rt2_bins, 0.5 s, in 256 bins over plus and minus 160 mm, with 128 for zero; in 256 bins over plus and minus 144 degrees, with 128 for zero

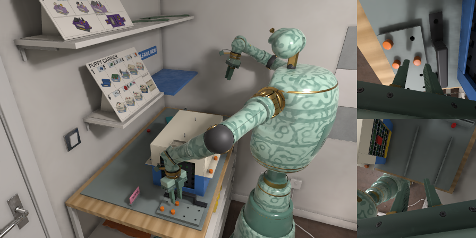R 444 -182 1278, 16 19 -97, 77 -64 0, 31. L 248 540 941, -13 2 -99, -9 -100 -1, 30. Base. Camera -286 1127 1728, 59 -67 -45, -76 -65 -1

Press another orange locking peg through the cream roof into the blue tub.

0 128 128 128 128 128 128 184 128 127 110 128 128 128 184 128 128 128
